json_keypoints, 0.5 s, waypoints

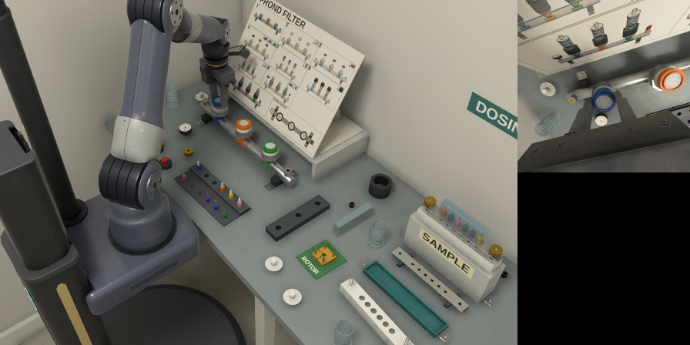R 461 253 906, 0 0 -100, 1 -100 0, 41. Base. Camera -233 -850 1892, 43 57 -70, 79 -61 -1
{"arm": {"points": [461.4, 253.3, 1025.7, 461.0, 283.3, 905.6, 461.5, 222.4, 905.8]}, "base": [0.0, 0.0, 0.000]}

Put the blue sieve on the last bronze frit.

{"arm": {"points": [460.9, 252.6, 1018.8, 460.7, 281.5, 898.8, 461.1, 223.2, 898.9]}, "base": [-0.2, 0.0, 0.000]}
